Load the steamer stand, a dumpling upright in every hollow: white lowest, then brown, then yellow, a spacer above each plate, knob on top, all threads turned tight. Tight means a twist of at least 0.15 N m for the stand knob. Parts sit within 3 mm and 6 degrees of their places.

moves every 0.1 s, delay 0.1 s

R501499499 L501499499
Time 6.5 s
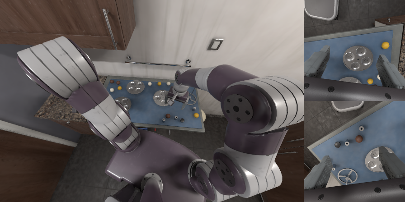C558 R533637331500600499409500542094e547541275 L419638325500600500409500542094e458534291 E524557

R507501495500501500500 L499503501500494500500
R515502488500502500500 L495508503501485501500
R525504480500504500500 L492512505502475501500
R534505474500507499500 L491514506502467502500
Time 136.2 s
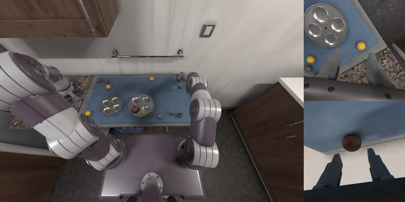C558 R567683435508571570401500512052e556605337 L392633333494600507425500434050e434538285 E500557

R502510507
R501506505500500500497
R500503502
hold
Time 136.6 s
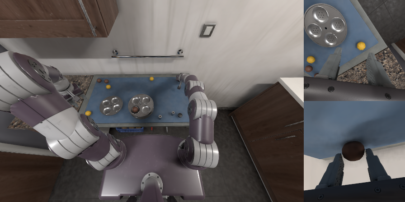C558 R568688438508571570401499512046e556610339 L392633333494600507425500434050e434538285 E500557

R500499499
R500499499501500500497
hold
R501499499500500500497
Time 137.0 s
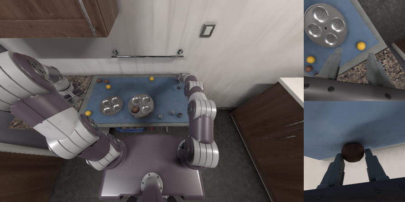C558 R568688438508570571401499512043e556610339 L392633333494600507425500434050e434538285 E500557

R501499499
hold
R500499499500500500497
hold
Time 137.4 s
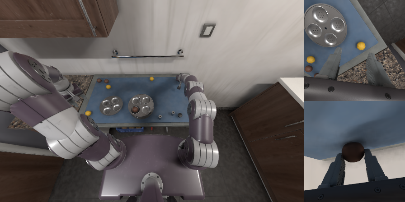C558 R568688438508571570401500512039e556610339 L392633333494600507425500434050e434538285 E500557

hold
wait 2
R501499499500500500497
R501499499500500500496
R500499499500500500509
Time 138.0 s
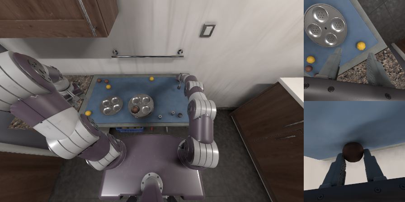C558 R568688438508571570401500512037e556610339 L392633333494600507425500434050e434538285 E500557

R500499499500500500497
R500499498500500500496
R501499498500500500509
R501499499500500500497
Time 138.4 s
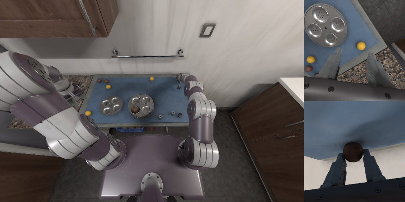C558 R568688438508571570401500512035e556610339 L392633333494600507425500434050e434538285 E500557

hold
hold
R499487498500499500496
R496475495499497499509
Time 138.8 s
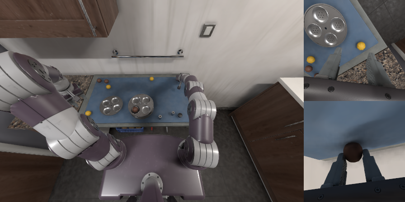C558 R568687438508571570401500512033e556609338 L392633333494600507425500434050e433538285 E500557

R487468486496493498509
R477469475493488498500
R467474465491482497500
R460482458490477497500
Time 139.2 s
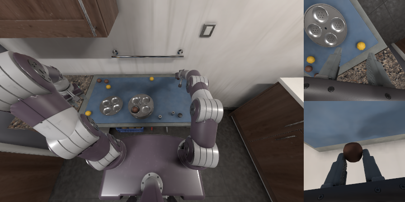C558 R556673426497577563401505489034e553593332 L392633333494600507425500434050e434538285 E500557

R456486455489474498500
R455488454490471499500
R455489454491468500500
R454488454493466501500
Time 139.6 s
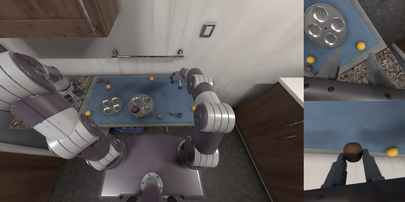C558 R536668407474585546415503447034e549583322 L392633333494600507425500434050e434538285 E500557

R455487453495466503500
R455487452497466505500
R454487453499466507500
R455486453501468508500
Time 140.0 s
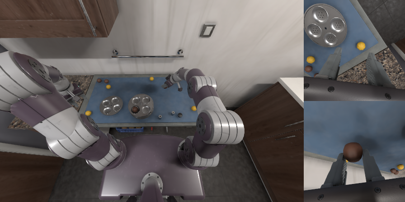C558 R519663389453584527446497416034e547578314 L392633333494600507425500434050e434538285 E500557

R455485453503471509500
R456485454504473510500
R460487457504478510500e492490489 Le501500500
R465488461503483508500e492488490
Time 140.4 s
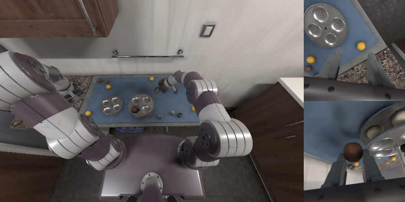C558 R498657368434574509484498401034e543574307 L392633333494600507425500434050e434538285 E500557

R473490469502487506500e493492490
R480492478502492505500e495493494 Le499500501
R489496487501496503500
hold
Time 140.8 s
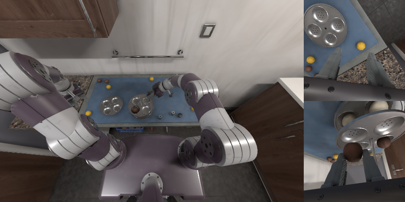C558 R491655360429571504494500400034e541572304 L392634333494600507425500434050e434538286 E500557

hold
hold
R496505499
R490513499
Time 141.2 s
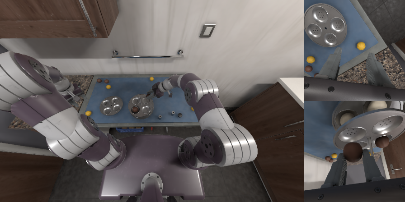C558 R490656360429571504495500400034e540572305 L392633333494600507425500434050e433538286 E500557

R488519499
R489522499
R494518499
R499512499
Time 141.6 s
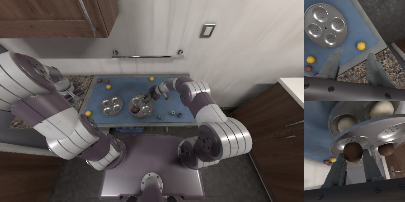C558 R485665360429571503495500400034e538578308 L392634333494600507425500434050e434538285 E500557

R501506499 L501499498
R501502499500500500516
hold
hold
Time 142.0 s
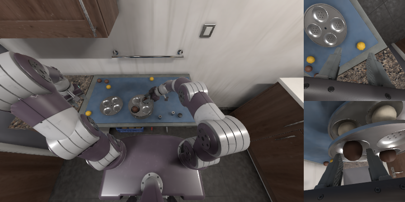C558 R485667360429571503495500400050e537579309 L392634333494600507425500434050e433538286 E500557

hold
hold
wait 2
R504488499
R508476498500501500500
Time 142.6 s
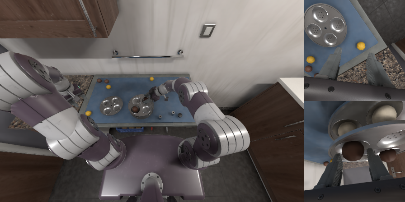C558 R486665360429571504495500400050e538578308 L392634333494600507425500434050e434538285 E500557

R520470495497504498500
R533470492492508496500e513471487 Le500501500
R545475486487513495500e515464489 Le500502500
R552482480484518493500e516461490 Le500502500
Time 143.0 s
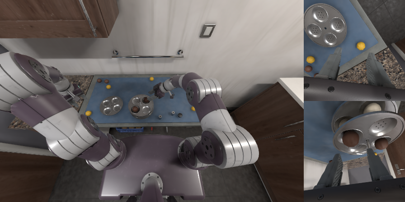C558 R499653357433574505482490402050e543565302 L392634333494600507425500434050e434538286 E500557

R555488477482522491500e516462489 Le500502500
R556491475480525490500
R557492474479529489500
R557492473480531489500
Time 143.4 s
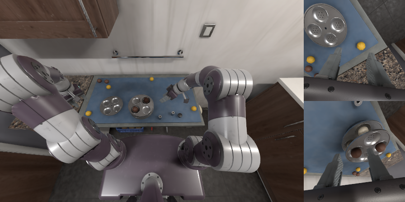C558 R523649347446584505444470423050e549552294 L392634333494600507425500434050e434539285 E500557

R557491473481533488500
R557491474482536487500
R558492475483537487500
R558492475485538488500
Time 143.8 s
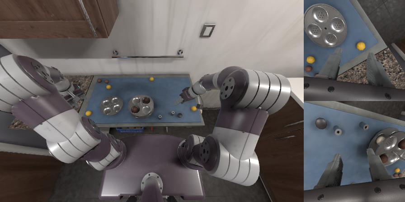C558 R548645336465593506410468472050e553545284 L392634333494600507425500434050e434539286 E500557

R558491475488539488500
R558491474490538488500
R558491474491537488500
R558490474493536488500
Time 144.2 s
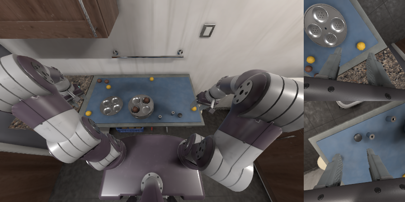C558 R573641326484599506406483531050e553541276 L392634333494600507425500434050e434539286 E500557

R557490475496534489500
R556490475498531490500
R553490476498526491500
R547491479499521493500
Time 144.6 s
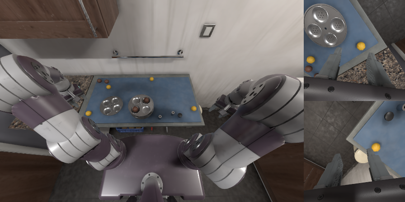C558 R597636315500600506429496570050e555540272 L392634333494600507425500434050e434539286 E500557

R538493483500516494500
R528495487500510496500
R515497493499505498500
hold
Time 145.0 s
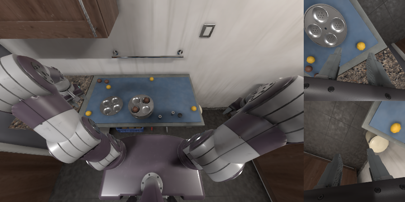C558 R609634310506600505442499581050e557540273 L392634333494600507425500434050e433539286 E500557

hold
hold
hold
hold
hold
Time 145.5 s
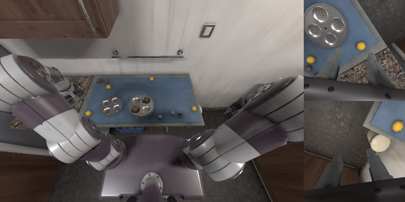C558 R609634310507600505442500581050e557540273 L392634333494600507425500434050e433539286 E500557

hold
B500503500
B500513501
B501526501
R494498500 B501538501
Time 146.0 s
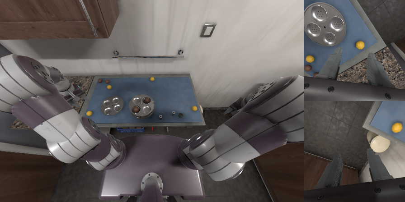C558 R608635310506600505442499581050e554540273 L391633333493600507425500434050e430539286 E500557

R492497500 B501548502
B501556502
B501560502
B501560503
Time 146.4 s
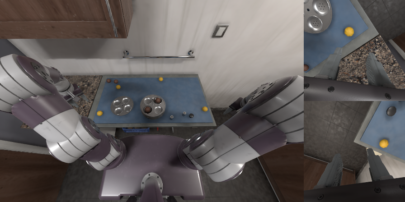C558 R609634310507600505442500581050e558540272 L392634333494600507425500434050e434539286 E500557

B501558503
B501552502
B501543501
B500532501
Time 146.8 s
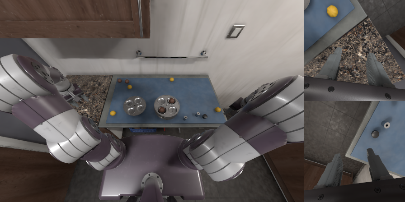C558 R609634310507600505442500581050e559540272 L392634333495600507425501434050e435539286 E500557

B500519501
hold
hold
hold
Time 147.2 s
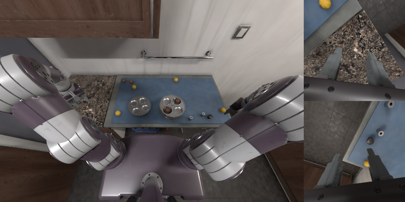C558 R610635310507600505442500581050e559540273 L392634333494600507425500434050e434539285 E500557

hold
hold
hold
hold
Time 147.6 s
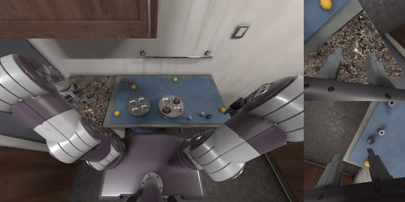C558 R609634310507600505442500581050e558540272 L392634333494600507425500434050e434539286 E500557

hold
L507503509501501500500
L513509520502502500500
L518514530503503501500
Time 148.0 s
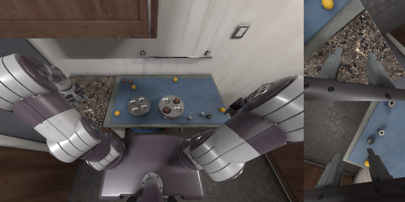C558 R609634310507600505442500581050e557540273 L394636337494600508424501435050e433540288 E500557

L521516538504505501503
L525519544505507501500
L528521548506508502500
L529521550508509502500
